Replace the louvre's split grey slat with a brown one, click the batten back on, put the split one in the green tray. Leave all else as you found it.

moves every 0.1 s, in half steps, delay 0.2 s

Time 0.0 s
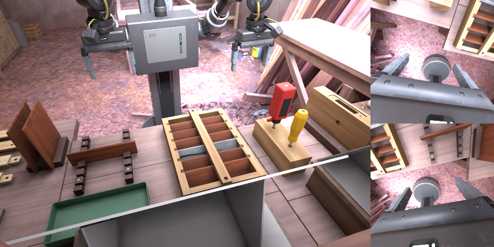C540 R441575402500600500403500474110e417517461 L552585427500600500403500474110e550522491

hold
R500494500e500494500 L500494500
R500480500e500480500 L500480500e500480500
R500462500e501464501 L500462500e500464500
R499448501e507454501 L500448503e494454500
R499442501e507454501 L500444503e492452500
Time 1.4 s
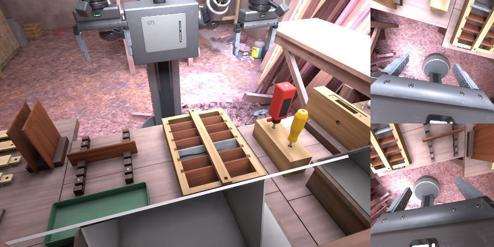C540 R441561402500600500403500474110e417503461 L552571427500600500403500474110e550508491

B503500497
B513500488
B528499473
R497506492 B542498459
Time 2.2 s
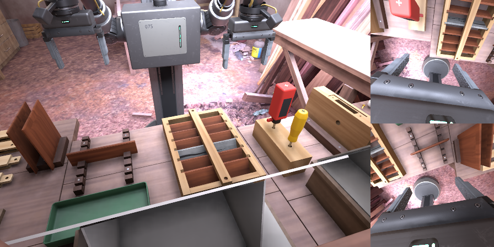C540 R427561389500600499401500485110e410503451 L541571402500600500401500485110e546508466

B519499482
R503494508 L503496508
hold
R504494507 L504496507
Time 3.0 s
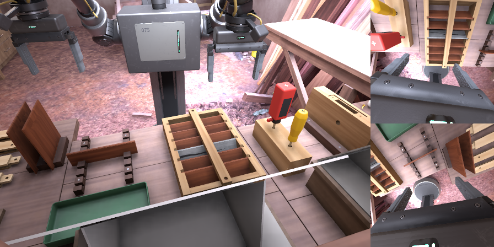C540 R414561379500600500400500495110e403503442 L528570380500600500400500495110e539508443

R503498503500498500497 L499500501500498500481
R510504501499494501500 L484510490500494500500
R521512498496486504500e487492510 L464526476500486500460e474514486
R535520498492478506494e486486517 L446546466500480500460e466524478
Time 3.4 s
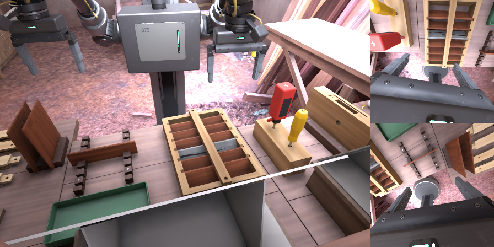C540 R414561379500600500400500494108e403503442 L528571380500600500400500494110e539508443

R545524500490472507488e492486517 L437564464500476500460e464538468
R554526502490468507500 L443582467500478500469
R557526500489466506495 L454598469499484501481
R555526498489468506500 L469604478499490501500
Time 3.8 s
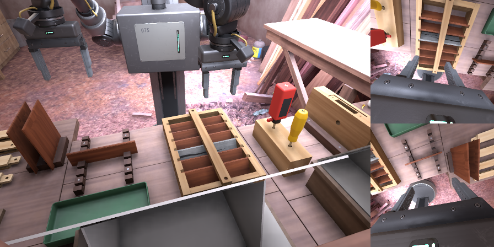C540 R419564379497600495402496482095e401501444 L519578374500600500401500483065e533513438

R551524500489470506497 L480602486
R541518501492476506500 L489582494
R530512501493482504500 L496560499
R516506501497490503500 L497532500
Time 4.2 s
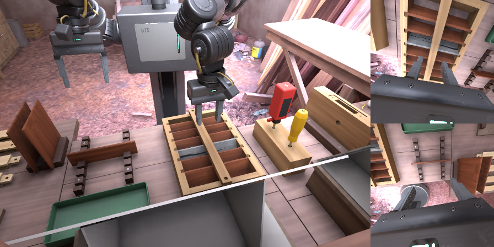C540 R431570378494599486409489460087e401501444 L511600370500600500403500475046e534524430

hold
hold
R500500500
hold
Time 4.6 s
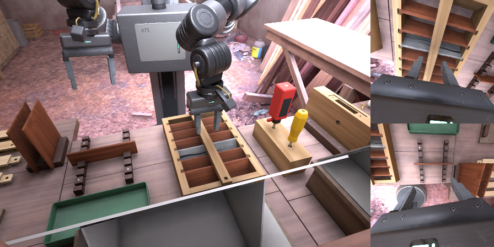C540 R434571379493598484412486455087e403501444 L511606369500600500403500475046e537529428

L500508500500500500497
L500524500
L499538499
L500546497
L501544499500498500497
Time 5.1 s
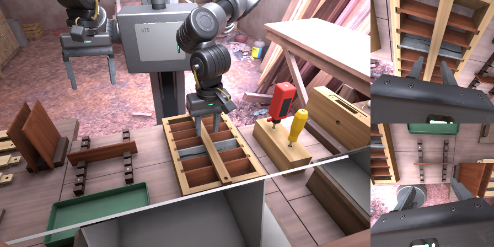C540 R434571378493598484412486455087e403501444 L511609370500600500403500475043e537530427

L500540500
L500526500500500500500
L500514500
hold
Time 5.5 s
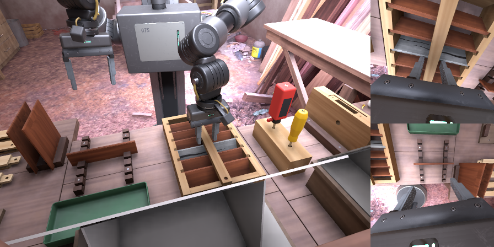C540 R434571378493598484412486455087e403501444 L511617369500600500403500474040e539535425

hold
L499498501500500500460
hold
hold
L501500501
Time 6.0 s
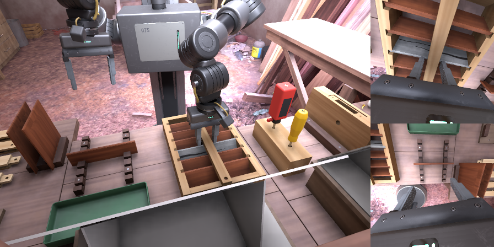C540 R434571378493598484412486455087e403501444 L511618369500600500403500475040e539536424

L500500500
hold
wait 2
L500494500
L500488500
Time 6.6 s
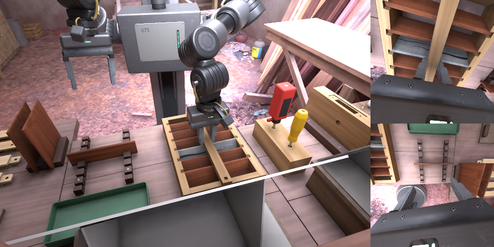C540 R434571378493598484412486455087e403501444 L511618369500600500403500475025e539536425

L500482500
L500476500
hold
hold
L500500500
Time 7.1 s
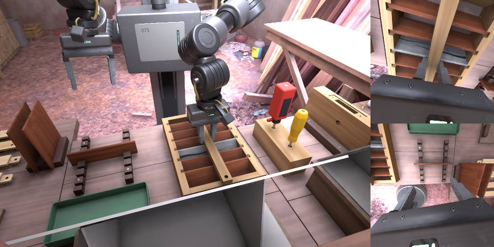C540 R434571378493598484412486455087e403501444 L511616369500600500403500475025e539535425

hold
hold
hold
R511506500496492501496 L500478500
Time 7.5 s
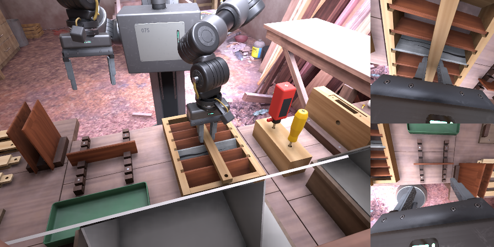C540 R434571378493598484412486455087e403501444 L511615369500600500403500475025e539534425

R527514498494482503490 L500454500
R544522501492472506500 L501422501
R555526501489468509493 L504406504
R564528501487464510500e524510490 L513396513
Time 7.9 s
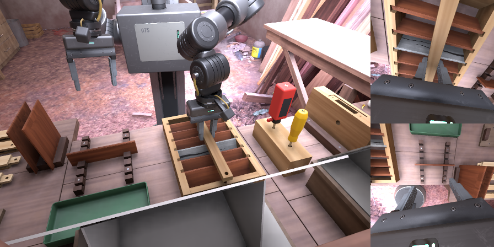C540 R436572378493598482415484450077e403501443 L511611369500600500403500475025e538532426

R565530499487462510493e527512490 L526398520
R565530499486460509500e530510493 L543406534e517430548
R565530499486462509493e531508497 L560422545e541432552
R566528501486462509500e534508497 L574438556e571440553
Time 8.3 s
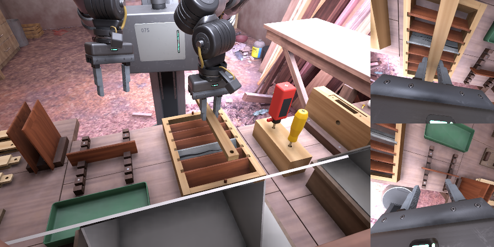C540 R446577378492596474427476436064e408503442 L512595371500600500403500475025e535522432

R566528501489462509494e537508497 L580456562e587454552
R566530501489462509500 L584468563e590460554
R565532499489462509493 L585470564501500499500e583460564
R564530501486462509500 L581472563e571464564
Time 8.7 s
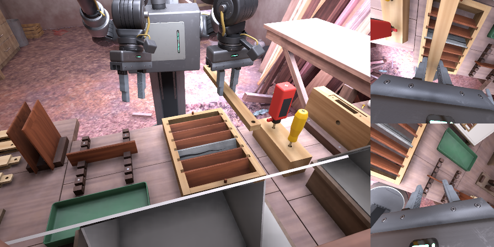C540 R460584378495592462451465420050e415505441 L526580381500600500403500475025e547511442

R564530501486462509493 L575472560e563472562
R566530501486462509500 L563478548e550482549
R568530499489462509493 L546486534
R566530501489462509500e531526486 L523492517
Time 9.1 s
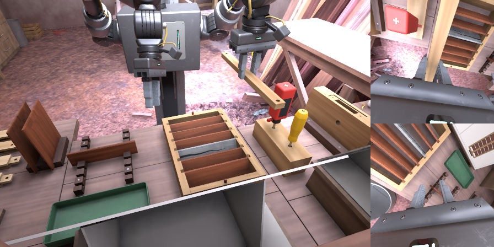C540 R473590378500589454475455414036e423507441 L543574393500600500403500475025e563504454

R566532498487462507493e528532480
R571542494486462509500e532546473
R576554485487464507500e541560467
R578568475490472507500e544580459
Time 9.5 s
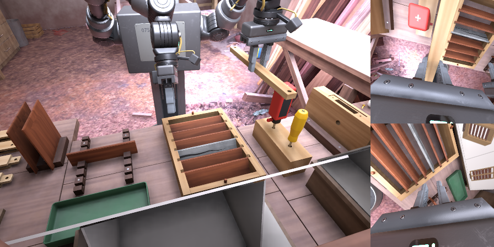C540 R487596378507585448500448415022e430512438 L549572397500600500403500475025e567502459

R569572467493482504500e544590459
R551566468496490501500e534586463 L500500500
R532550473499496499497
R515528484500500500497
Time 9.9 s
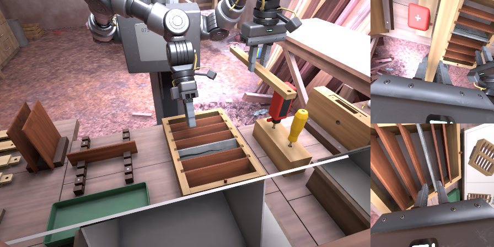C540 R500606374513582444518443420022e439526431 L549572397500600500403500475025e567502458

R506510494500500500497
R501500501
hold
hold
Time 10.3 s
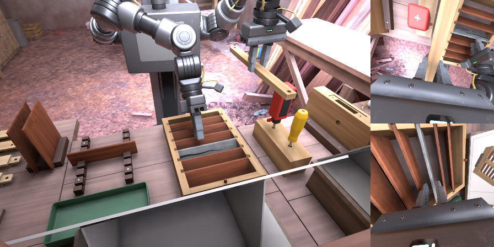C540 R506615370514582444521442421019e442534428 L549572397500600500403500475025e567502459

hold
hold
R503512491e500518492
R503524483500502500500e503538483
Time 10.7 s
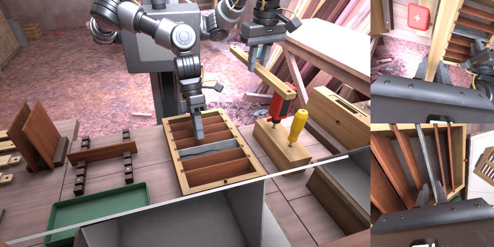C540 R506615370515582444521442421019e442534428 L549572397500600500403500475025e567502458

R504534476e504552479
R505534477e504550482
R507532479e504542487
R506526483e504536490
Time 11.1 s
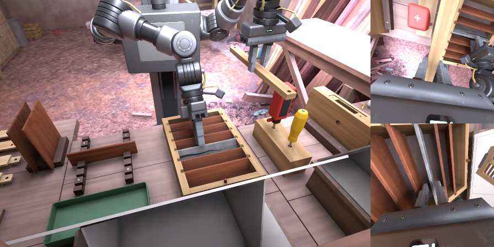C540 R506619366514582444520443421019e442540426 L549572397500600500403500475025e567502458

Re501524493
R500506497
hold
R500500500500500500481
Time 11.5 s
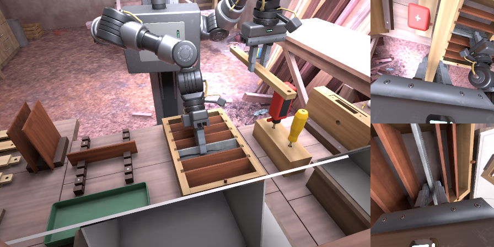C540 R507624364514582444520442421019e443547423 L549572397500600500403500475025e567502458

R500498500
L500500500
hold
hold
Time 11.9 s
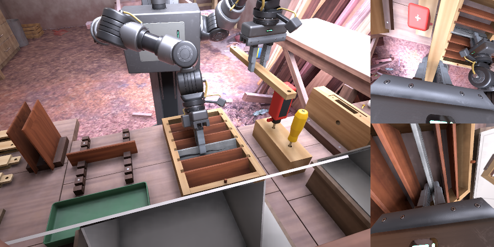C540 R507624363514582444520442421011e443548423 L549572397500600500403500475025e567502458

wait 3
R496480513
R493460527
R489440540
R485432544
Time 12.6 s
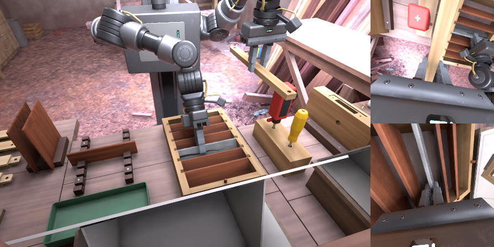C540 R507623364514582444520443421007e443547423 L549572397500600500403500475025e567503458

R472424540
R456422527e451434510
R435442489e435452498
R419472451500500500500e425478485
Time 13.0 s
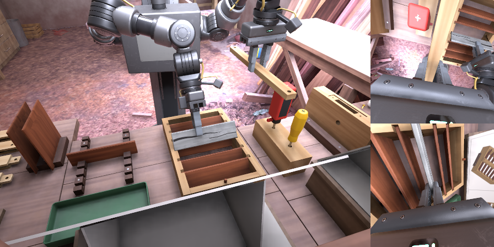C540 R505612371514582444520442421007e438537425 L549572397500600500403500475025e567503458

R410492426
R410498420
R409496422
R409496422
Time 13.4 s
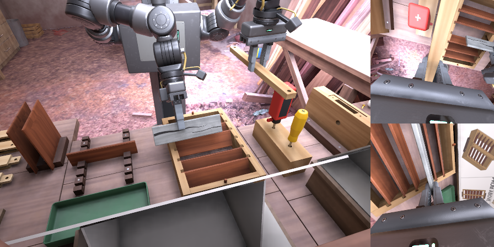C540 R490603366514582444520442421007e424531423 L549572397500600500403500475025e567502458

R410498423
R409502422
R409504422e450514490
R412506424e459516493
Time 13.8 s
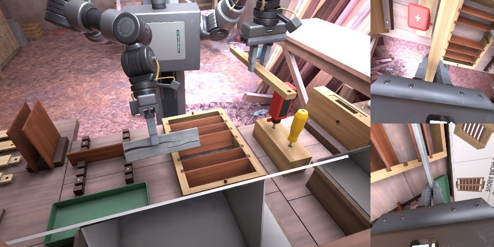C540 R472602350514582444521442421007e411533419 L549572397500600500403500475025e567502458

R412508424e466520492
R412510424
R413508423
R416508426
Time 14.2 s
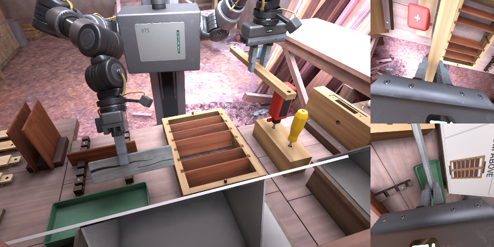C540 R457603337515582444521442421007e402537418 L549572397500600500403500475025e567503458

R433508443
R452504458
R476502479
R491498492
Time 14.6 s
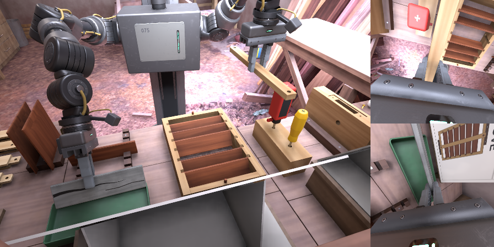C540 R438606321515582444520442421007e400543415 L549572397500600500403500475025e567502458

hold
hold
hold
R500524494
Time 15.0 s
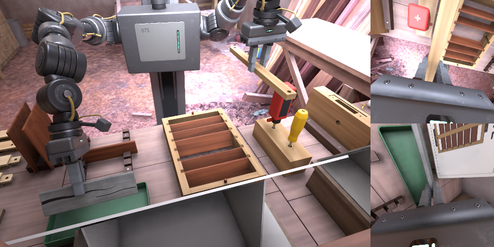C540 R435606318514582444520442421007e400545415 L549572397500600500403500475025e567502458

R503548489
R504574484
R506576483
R504566490
R501544496500500500533
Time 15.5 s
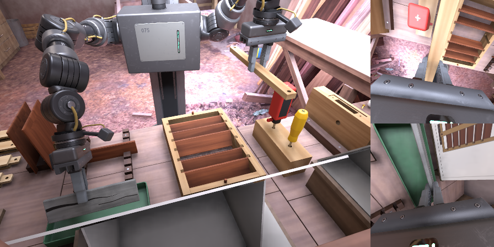C540 R436614317514582444520442421007e402550413 L549572397500600500403500475025e567502458

R500522500
hold
hold
hold
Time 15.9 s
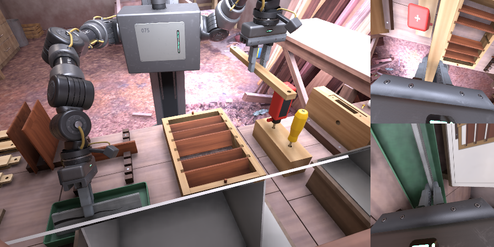C540 R436624315514582444520442421008e403558412 L549572397500600500403500475025e567502458

hold
hold
hold
R496486510
R495470520
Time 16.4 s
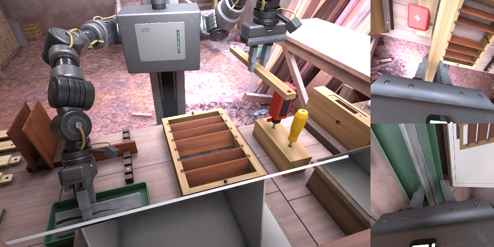C540 R436624315514582444520442421040e403558412 L549572397500600500403500475025e567502458

R492450534
R489436545e449432520
R484426562507500501500
R479428578514500503496
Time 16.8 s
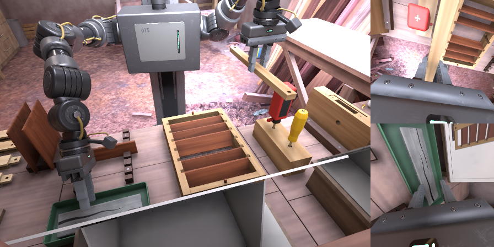C540 R435619318514582444520442421040e398552413 L549572397500600500403500475025e567503458

R478448588524500507500
R477470592533500510493
R479490589540500511500
R479496586543500511500
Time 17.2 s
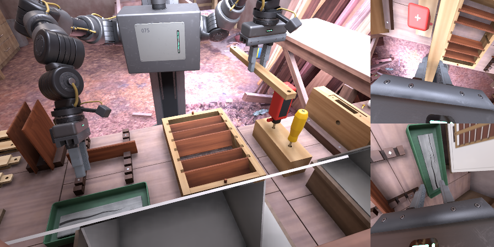C540 R431605335512587453522451416033e389538418 L549572397500600500403500475025e567503458

R481500585543500511500
R479500584541500510495
R481508582538500510500e527482504
R482518575537500508500
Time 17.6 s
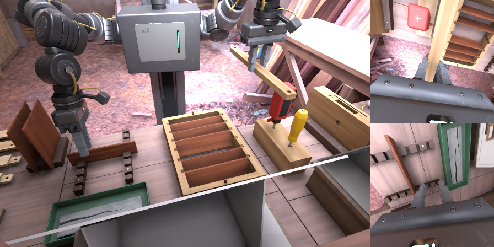C540 R427604351505597477524477406028e391532421 L549572397500600500403500475025e567503458

R489534554527500507500
R495542526
R497534509506500503500
hold
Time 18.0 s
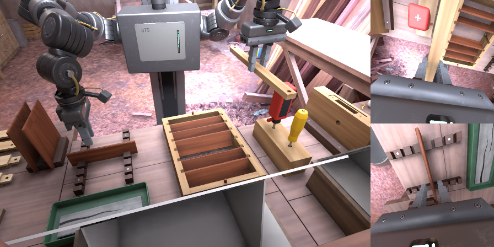C540 R424608364501600497525497403028e395531421 L549572397500600500403500475025e567502458

hold
R501498501
hold
R500508500500500500496
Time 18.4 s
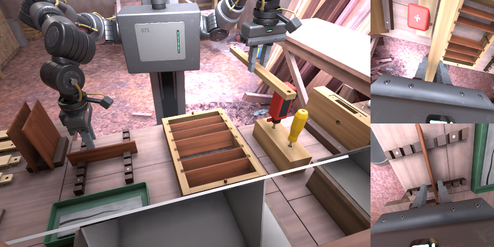C540 R424612364500600499525499403028e395533420 L549572397500600500403500475025e567502458

R500522500
R499536501501500499495
R500542503
R500540500
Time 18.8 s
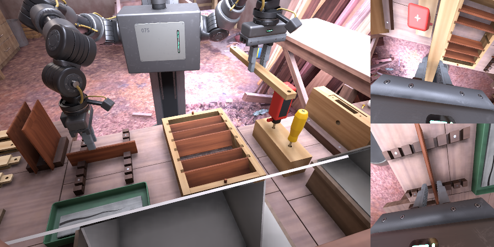C540 R424614364500600499525499403021e395534419 L549572397500600500403500475025e567502458

R501536499
R500526500
hold
hold
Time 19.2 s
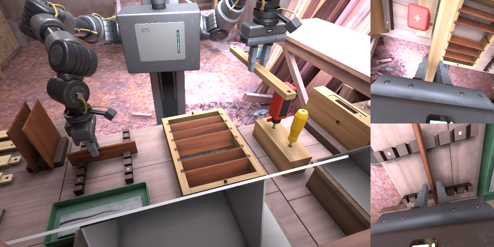C540 R424622364501600500525499403021e393539418 L549572397500600500403500475025e567502458

hold
R501500501500500500479
hold
hold
hold
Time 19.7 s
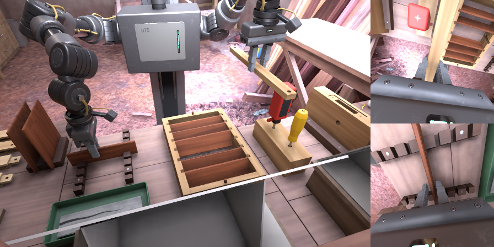C540 R424623364501600499525499403018e393540417 L549572397500600500403500475025e567502458

hold
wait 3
R499476501
R500450500
R504420501497500500500
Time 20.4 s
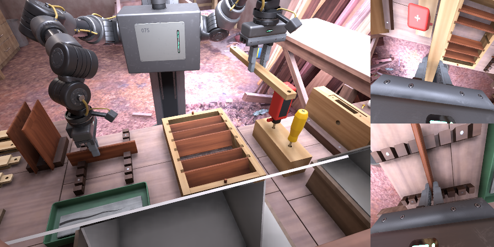C540 R424623364501600499525499403007e393540417 L549572397500600500403500475025e567502458

R514406503
R542412508491500497500e520444525
R575432515484500496500e520444528
R601464520477500495500e516460521
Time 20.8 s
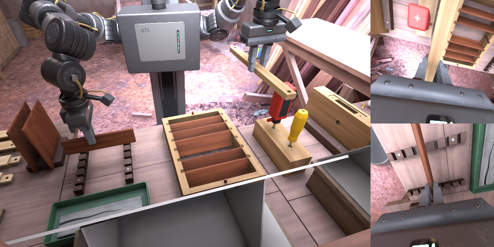C540 R426608365501600498525498403007e395532420 L549572397500600500403500475025e567502458

R615486523476498493500e520480511
R618500523476498493500e525496503
R619504522474500492500e537500500
R619504522474500492500e547500501
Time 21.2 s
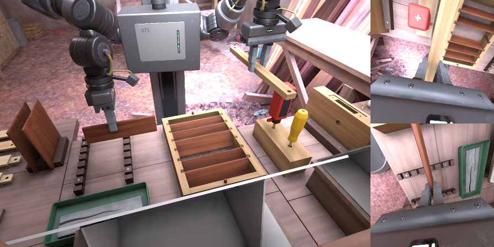C540 R446601368504599483525483405007e399524424 L549572397500600500403500475025e567503458

R619502522474500492500e558502501
R618502523474500492500e566502504
R619504525474500492500e576504508
R618502523476498493500e584504512
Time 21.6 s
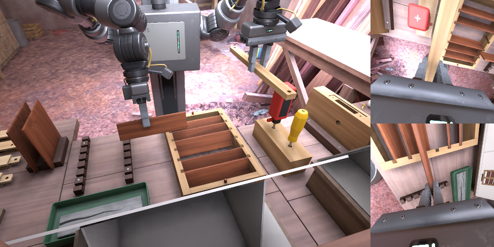C540 R466602372508595469524468408007e408524424 L549572397500600500403500475025e567502458

R616502522476498493500e586514512
R612510515476500493500
R600522506479500493500
R572530492484500496500
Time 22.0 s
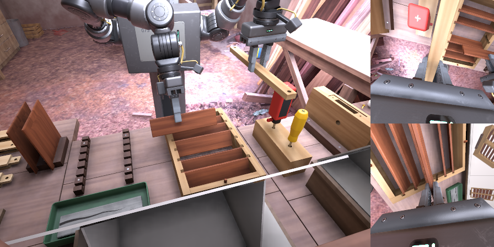C540 R492602376513587452522450416007e424526426 L549572397500600500403500475025e567502458

R537534483
R511524483
hold
hold
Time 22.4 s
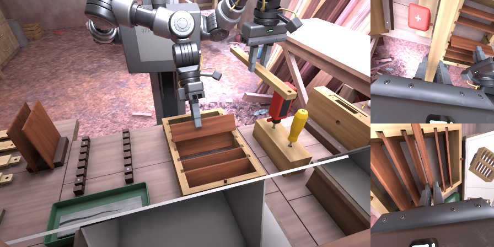C540 R504608375514582444521442421007e438532427 L549572397500600500403500475025e567503458

hold
hold
hold
R500506497
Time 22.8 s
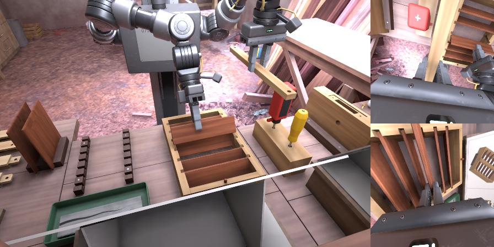C540 R504609374515582444521442421007e438533427 L549572397500600500403500475025e567503458

R501512493
R504516490
R503514489
R503514489
